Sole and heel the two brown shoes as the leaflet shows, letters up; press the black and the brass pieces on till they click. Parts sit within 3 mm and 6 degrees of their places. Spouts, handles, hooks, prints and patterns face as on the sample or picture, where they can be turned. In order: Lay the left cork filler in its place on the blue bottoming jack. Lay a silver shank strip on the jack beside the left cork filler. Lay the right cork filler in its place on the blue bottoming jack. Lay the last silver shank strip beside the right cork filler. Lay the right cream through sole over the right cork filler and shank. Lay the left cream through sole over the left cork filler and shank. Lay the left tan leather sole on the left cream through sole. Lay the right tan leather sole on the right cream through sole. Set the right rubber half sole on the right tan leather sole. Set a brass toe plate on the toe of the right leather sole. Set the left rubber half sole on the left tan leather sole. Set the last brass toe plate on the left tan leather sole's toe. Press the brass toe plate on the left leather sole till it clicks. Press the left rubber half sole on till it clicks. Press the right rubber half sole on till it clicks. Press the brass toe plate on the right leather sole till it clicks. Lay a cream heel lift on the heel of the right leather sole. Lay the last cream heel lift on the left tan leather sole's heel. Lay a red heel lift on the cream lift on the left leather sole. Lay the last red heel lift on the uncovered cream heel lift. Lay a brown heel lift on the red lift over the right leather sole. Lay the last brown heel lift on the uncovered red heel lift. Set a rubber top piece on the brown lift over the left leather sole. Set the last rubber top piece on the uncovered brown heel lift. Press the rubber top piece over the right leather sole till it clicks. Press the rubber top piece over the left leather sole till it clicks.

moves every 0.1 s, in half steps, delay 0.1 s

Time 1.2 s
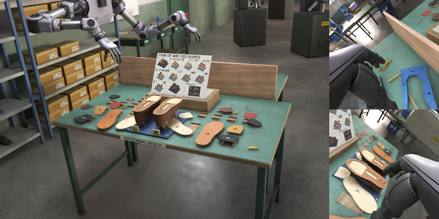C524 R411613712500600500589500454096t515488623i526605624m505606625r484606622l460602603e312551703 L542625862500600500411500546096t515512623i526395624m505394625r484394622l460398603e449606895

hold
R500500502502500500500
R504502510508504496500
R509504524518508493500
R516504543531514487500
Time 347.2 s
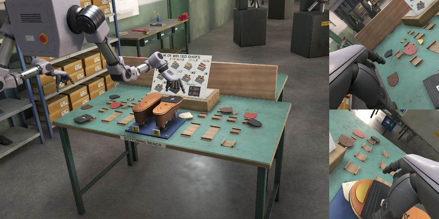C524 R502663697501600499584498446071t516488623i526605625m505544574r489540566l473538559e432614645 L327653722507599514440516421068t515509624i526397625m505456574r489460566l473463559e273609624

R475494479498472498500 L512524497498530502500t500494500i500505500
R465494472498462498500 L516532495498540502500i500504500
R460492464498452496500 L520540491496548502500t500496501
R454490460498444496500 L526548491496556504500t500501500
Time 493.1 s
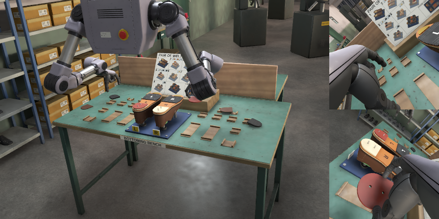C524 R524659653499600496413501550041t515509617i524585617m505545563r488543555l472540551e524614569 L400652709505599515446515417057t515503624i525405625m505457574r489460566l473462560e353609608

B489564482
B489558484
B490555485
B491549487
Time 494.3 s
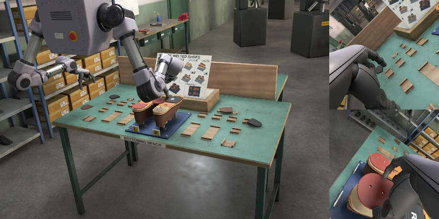C524 R480659657499600496418501558041t515509617i524585617m505545563r488543555l472540551e473615573 L363653724507599514439515423057t515503624i525405625m505457574r489460566l473462560e306609628

hold
hold
hold
R498512502
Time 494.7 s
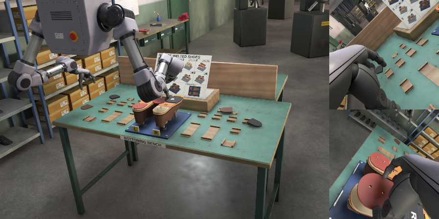C524 R480659657499600496418501558041t515509617i524585617m505545563r488543555l472540551e473615573 L363653724507599514439515423057t515503624i525405625m505457574r489460566l473462560e306609628

R494522502500498500500
R494528502
R498528500
R500518500
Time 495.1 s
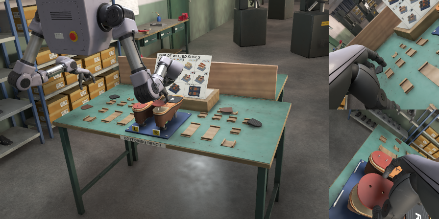C524 R480664657499600496418501557041t515509617i524585617m505545563r488543555l472540551e469617574 L363653724507599514439515423057t515503624i525405625m505457574r489460566l473462560e306609628

hold
R500500500500500498500
hold
hold
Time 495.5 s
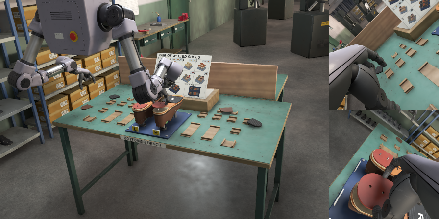C524 R480665657500600496418502557041t515509617i524585617m505545563r488543555l472540551e467617575 L363653724507599514439515423057t515503624i525405625m505457574r489460566l473462560e306609628

hold
hold
R502500500
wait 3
R500506500500498500500
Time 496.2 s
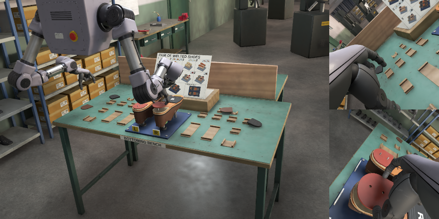C524 R480665657500600496418502557041t515509617i524585617m505545563r488543555l472540551e468617575 L363653724507599514439515423057t515503624i525405625m505457574r489460566l473462560e306609628

R500512500
R500514502
R500510500
R502504500
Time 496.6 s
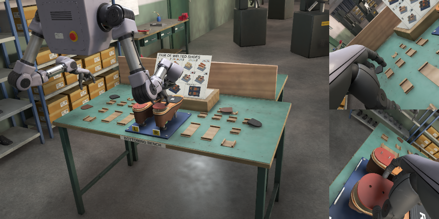C524 R480667657500600496417502556041t515509617i524585617m505545563r488543555l472540551e466618576 L363653724507599514439515423057t515503624i525405625m505457574r489460566l473462560e306609628

hold
hold
R500500502
hold
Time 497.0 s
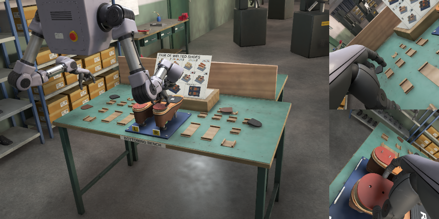C524 R480668657500600496417502556041t515509617i524585617m505545563r488543555l472540551e466618576 L363653724507599514439515423057t515503624i525405625m505457574r489460566l473462560e306609628

R498502502
hold
R498500500
R498500498
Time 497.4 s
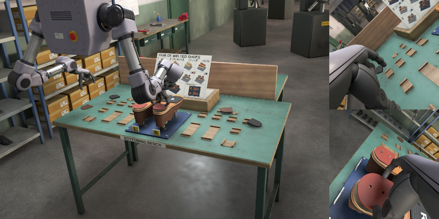C524 R480668657500600496417502556041t515509617i524585617m505545563r488543555l472540551e466618577 L363653724507599514439515423057t515503624i525405625m505457574r489460566l473462560e306609628

R498500496
R500500498
R504500498
hold
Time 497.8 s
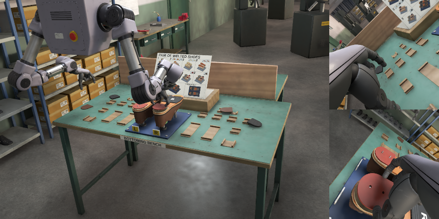C524 R480668657500600496417502556041t515509617i524585617m505545563r488543555l472540551e466618576 L363653724507599514439515423057t515503624i525405625m505457574r489460566l473462560e306609628

R502500500
R500502500
R500504502
hold
hold
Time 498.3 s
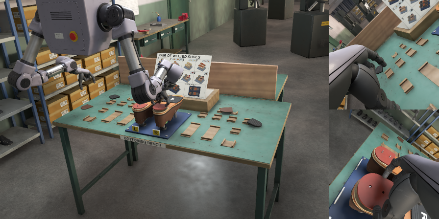C524 R480669657500600496417502556041t515509617i524585617m505545563r488543555l472540551e466618576 L363653724507599514439515423057t515503624i525405625m505457574r489460566l473462560e306609628

hold
R500504500
R500510500
R500512500
R500508500t500509499i499490499
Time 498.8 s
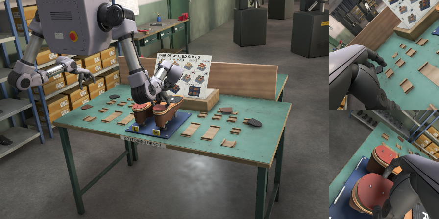C524 R480670657500600496417502556041t515509617i524585617m505545563r488543555l472540551e465619577 L363653724507599514439515423057t515503624i525405625m505457574r489460566l473462560e306609628

R500504500t500503500i500497500
Rt500500501i500500501
Rt500499501i500501501
Rt500498502i500502502
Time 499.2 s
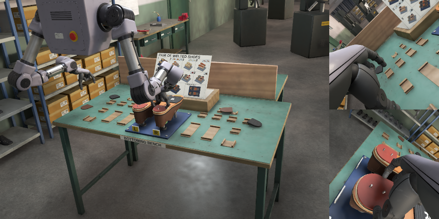C524 R480671657500600496417502556041t515509617i524585618m505545563r488543555l472540551e465619577 L363653724507599514439515423057t515503624i525405625m505457574r489460566l473462560e306609628

Rt500496504i500503504m500499503r500499503l500499502
Rt501495506i500502506m500499506r500499505l500499504
Rt501495505i501506506r500499505l501498505
Rm500500506r500499505l500498505
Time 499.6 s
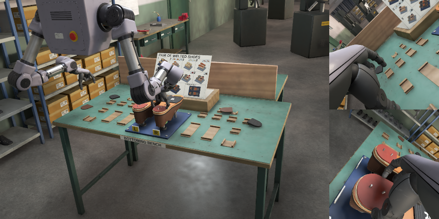C524 R480671657500600496417502556046t515505621i524589622m505544565r488542558l473539553e465619577 L363653724507599514439515423057t515503624i525405625m505457574r489460566l473462560e306609628

Rt500498501m500500505r500499505l500499504
Rt500498500i500499500m500499505r500499505l500500503
Ri500499500r500499503
R500498500l500500501
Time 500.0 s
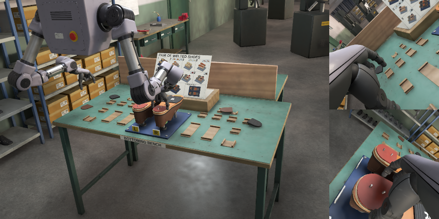C524 R480671657500600496417502556052t515501624i525593626m505544573r489541565l473537559e465619577 L363653724507599514439515423057t515503624i525405625m505457574r489460566l473462560e306609628

R500490500
R502478502
R506462506
R509454512
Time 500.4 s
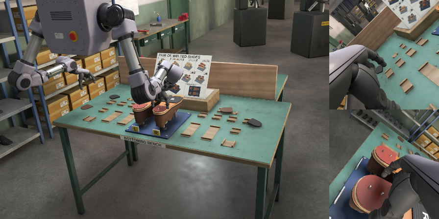C524 R480669657500600496417502556052t515501624i525593626m505543574r489540566l473537559e466618577 L363653724507599514439515423057t515503624i525405625m505457574r489460566l473462560e306609628

R509456514
R507464512
R504478508
hold
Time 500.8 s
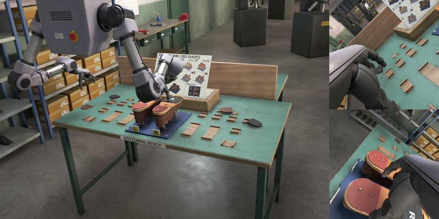C524 R482659660500600496417502556052t515501624i525593626m505543574r489540566l473537559e471617577 L363653724507599514439515423057t515503624i525405625m505457574r489460566l473462560e306609628

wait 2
Rt500499500
Rt500497500i501504500
Rt500492500i501508500
Rt500490499i501510499
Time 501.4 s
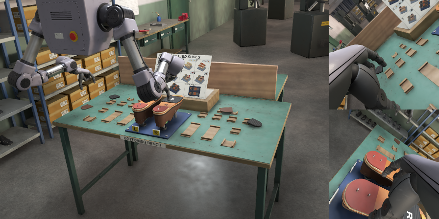C524 R482658660500600496417502556055t515499624i525595626m505543574r489540566l473537559e472617578 L363653724507599514439515423057t515503624i525405625m505457574r489460566l473462560e306609628

Rt500491499i501508499
hold
hold
hold
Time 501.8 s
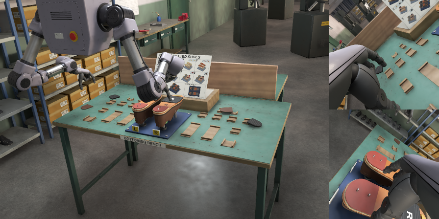C524 R482659660500600496417502556070t515488623i526604625m505543574r489540566l473537559e472617578 L363653724507599514439515423057t515503624i525405625m505457574r489460566l473462560e306609628

hold
B503498500
B513495501
B527491501
B541487502
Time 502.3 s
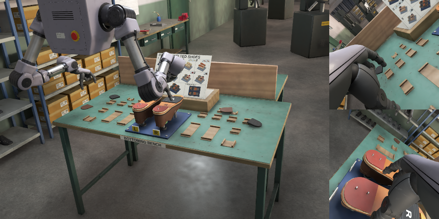C524 R484659662500600496417502556070t515488623i526604625m505543574r489540566l473537559e474617579 L365653726507599514439515422057t515503624i525405625m505457574r489460566l473462560e308609629

R504498504 B550483502
B554481502
B556481502
B552483502
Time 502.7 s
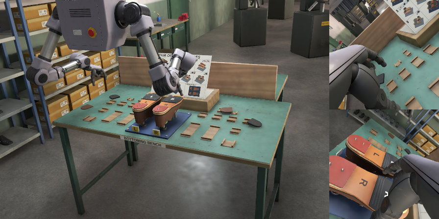C524 R501659679500600496417502556070t515488623i526604625m505543574r489540566l473537559e489617594 L382653742507599514439515422057t515503624i525405625m505457574r489460566l473462560e323609643

B544485502
B534488502
B520493501
B508498500
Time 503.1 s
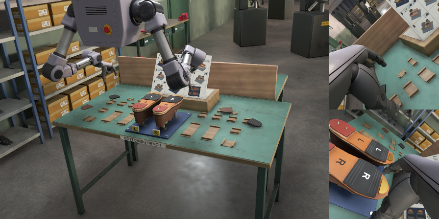C524 R515658693500600496417502555070t515488623i526604625m505543574r489540566l473537559e504617609 L395653755507599514440515422057t515503624i525405625m505457574r489460566l473462560e338609657

hold
hold
hold
hold
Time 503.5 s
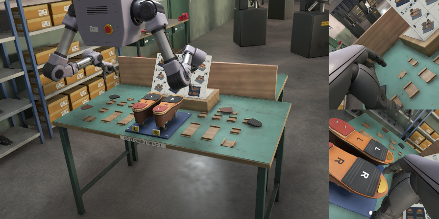C524 R515659693500600496417502555070t515488623i526604625m505543574r489540566l473537559e506617611 L395653755507599514440515422057t515503624i525405625m505457574r489460566l473462560e339609659

hold
R516502503500508500500t500502501i500497501
R536506508500520500500t500505501i499494500
R556510510502530500500t500508501i499491500
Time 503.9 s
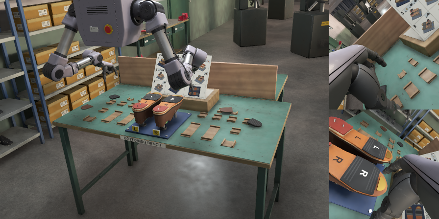C524 R518659694499600496421502561067t515490624i525600626m505543574r489540566l473537559e509615610 L395653756507599514440515422057t515503624i525405625m505457574r489460566l473462560e339609659

R569514513502538500500t500511501i499490500
R585516516502548500500t500511501i500496500
R595518518502554498500i500495500
R601520518502556498500t500498499i500499500
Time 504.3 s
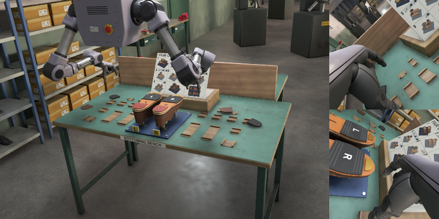C524 R533662697498600497441501581050t515502625i525592626m505543574r489540566l473537559e517610607 L395653756507599514440515422057t515503624i525405625m505457574r489460566l473462560e339609659

R605522519502558498500t500503501i499489500m500500499r500500499l500500499
R605526521502558496500t500498499i500499500m500500501r500500501l500500501
R603532521502558496500t500501499
R597542518502554498500m500500501r500500501l500500501
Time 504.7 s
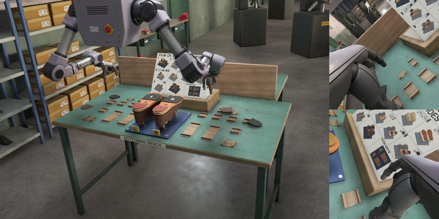C524 R555667701498600499479501598047t515502625i524586626m505543574r489540566l473537559e523607608 L395653755507599514440515422057t515503624i525405625m505457574r489460566l473462560e339609659

R593552518502552496500i500499500
R587560518502550496500t500511501i499488500m500500498r500500498l500500498
R577564515502546496500t501515501i499484500m500500497r500500497
R569564513500540496500t500509501i499493500m500500498r500500498
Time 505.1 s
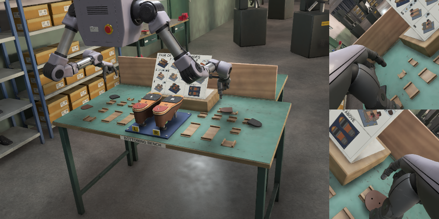C524 R577680705499600501521499598036t515510625i523579626m505543573r489540565l473537558e522613622 L395653756507599514440515422057t515503624i525405625m505457574r489460566l473462560e339609659

R558554513500532496500t500495500i501509500m500500501r500500501l500500501
R544542510500526498500t500485499i502518500m500500502
R530532507500518498500t500486499i502515500r500500502
R514518505500510498500
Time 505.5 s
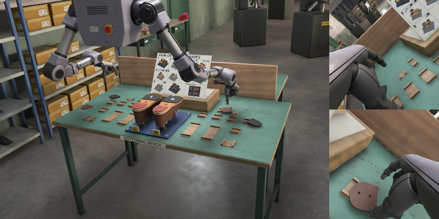C524 R587689707500600501539499592047t515504625i524589626m505543574r489540565l473537559e522614632 L395653756507599514440515422057t515503624i525405625m505457574r489460566l473462560e339609659

hold
hold
hold
hold
hold
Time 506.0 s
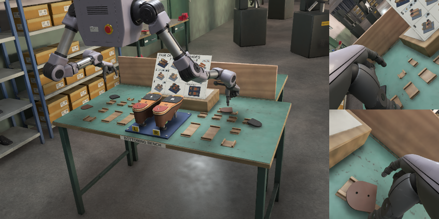C524 R588690707501600501541498591055t515498624i525594626m505543574r489540566l473537559e521615634 L395653756507599514440515422057t515503624i525405625m505457574r489460566l473462560e339609659

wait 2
R496512502
R490524504
R488534505
R488542505
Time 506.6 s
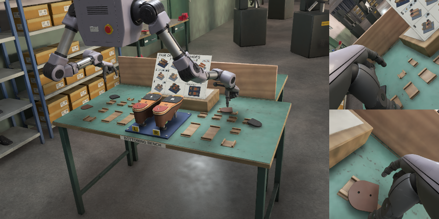C524 R587693708501600501541498591055t515498624i525594626m505543574r489540566l473537559e520615636 L395653756507599514440515422057t515503624i525405625m505457574r489460566l473462560e339609659

R490544506
R492542504
R496532502
R500522500
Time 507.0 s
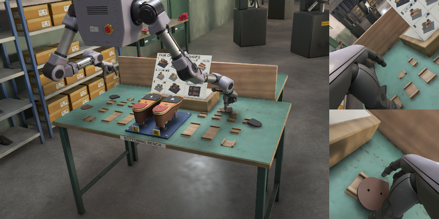C524 R584703709501600501541498591055t515498624i525594626m505543574r489540566l473537559e519616643 L395653756507599514440515422057t515503624i525405625m505457574r489460566l473462560e339609659

hold
R500502500
hold
Rt500504500i500498500
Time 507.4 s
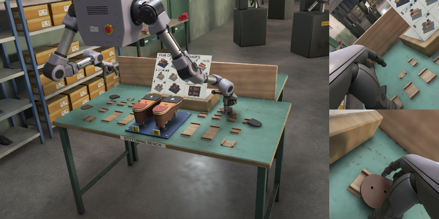C524 R584705709501600501541498591055t515498624i525594626m505543574r489540566l473537559e519616645 L395653756507599514440515422057t515503624i525405625m505457574r489460566l473462560e339609659

Rt500505500i500497500
Rt500505500i500497500
Rt500505500i500497500
Rt500505500i500497500
Rt500505500i500497500
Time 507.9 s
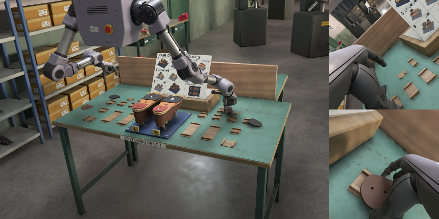C524 R584705709501600501541498591047t515504624i524590626m505543574r489540566l473537559e519616645 L395653756507599514440515422057t515503624i525405625m505457574r489460566l473462560e339609659

Rt500502500i500499500
Rt500504500i500496500m500500498r500500498l500500498
Rm500500497r500500497
R502496500t500505500i500495500m500500497l500500497
R502492500m500500497r500500497
R500486500t501506500i500495500m500500497r500500497l500500498
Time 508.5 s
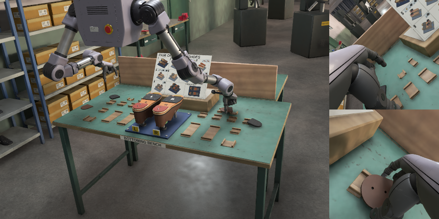C524 R584704709501600501541498591046t515505624i524589626m505543571r489540563l473537557e519616644 L395653756507599514440515422057t515503624i525405625m505457574r489460566l473462560e339609659

R500482500m500500497l500501498
R500478500r500501498
R500474500
R500472500
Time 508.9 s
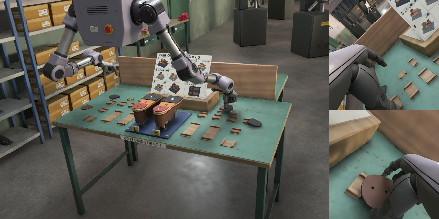C524 R584700709501600501541498591045t515506624i524590626m505543568r489541560l473538555e519616641 L395653756507599514440515422057t515503624i525405625m505457574r489460566l473462560e339609659

R498474500
R500476500
R500486500
R500494500
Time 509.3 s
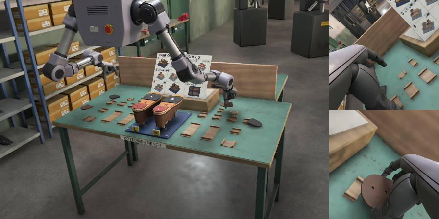C524 R584695709501600501541499591045t515506624i524590626m505543568r488541560l473538554e519616637 L395653755507599514440515422057t515503624i525405625m505457574r489460566l473462560e339609659

hold
hold
B499501499
B493505493
B483514480
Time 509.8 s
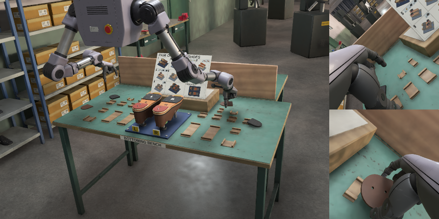C524 R584694708501600501542498591045t515506624i524590626m505543568r488541560l473538554e517616635 L395652756507599514439516422057t515503624i525405625m505457574r489460566l473462560e338609659

B471524467
B462531456
B457536450
B456537448
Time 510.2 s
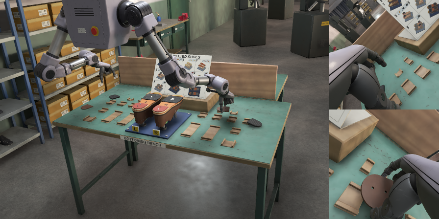C524 R573694684501600501551499586045t515506624i524590626m505543568r488541560l473538554e504616623 L390653751508599513431515429057t515503624i525405625m505457574r489460566l473462560e327610661

B459535452
B464530458
B475521471
B486511483
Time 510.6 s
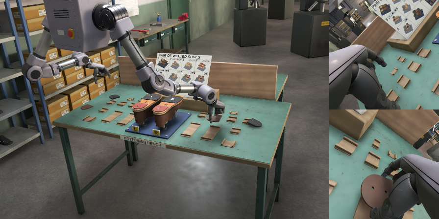C524 R555695656501600501562499578045t515506624i524590626m505543568r488541560l473538554e476616603 L383653747510599512422515439057t515503624i525405625m505457574r489460566l473462560e307609666

hold
hold
hold
hold
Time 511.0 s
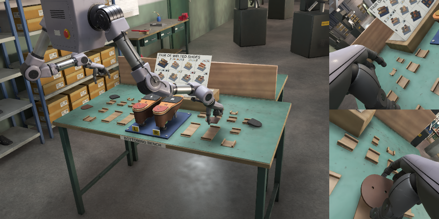C524 R554694653501600501564498577045t515506624i524590626m505543568r488541560l473538554e471616600 L383653747510599512421516440057t515503624i525405625m505457574r489460566l473462560e303609668

hold
hold
R486490501500492500500
R468478501500482500500
